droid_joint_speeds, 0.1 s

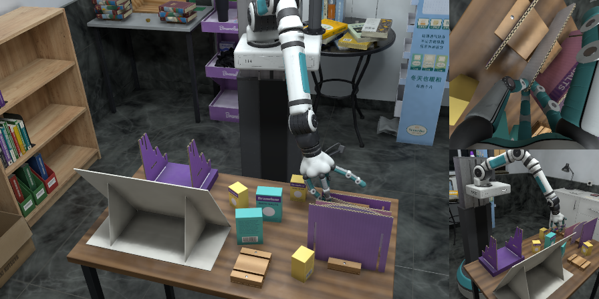R joints -19 58 86 37 25 5, 664 271 87, 17 32 -93, 94 -32 5, 5, tips 0 0 143, 110 -36 130, 8 13 151, -6 15 151, -35 -11 147. Torso joints 761. Base. Camera 1863 260 1035, -81 -21 -54, -21 98 -6

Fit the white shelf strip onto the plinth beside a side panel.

[-0.11, -0.06, -0.06, -0.67, 0.03, 0.76, 0.98, 0.000, 0.000, 0.000, 0.000, 0.000, 0.000, 0.000, 0.000, 0.000, 0.000, 0.000, 0.000, 0.000, 0.000, 0.000, 0.000, 0.000, 0.000, 0.00]
